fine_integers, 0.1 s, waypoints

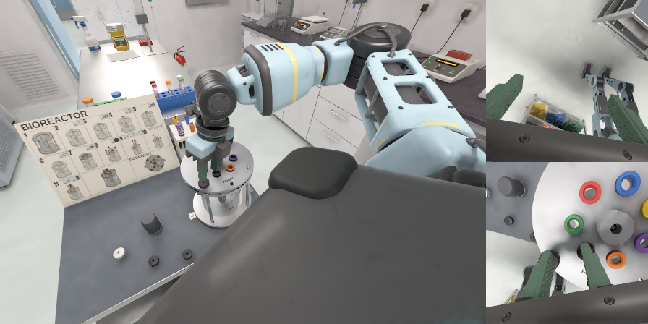R 423 -264 238, 11 13 -98, 11 -99 -12, 36. L 308 411 386, 0 0 -100, 0 -100 0, 110. Base. Head -49 45. Camera 132 -61 620, 46 -53 -71, -76 -65 0
42343,-26365,23814,-30050,-1563,-1792,3593,30802,41082,38570,31397,20,6,11000,0,0,0,-8574,7928

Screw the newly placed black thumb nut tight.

42118,-24576,23314,-30260,-1579,-1468,3608,30837,41031,38604,31415,5,18,11000,-18,5,-3,-8520,7932
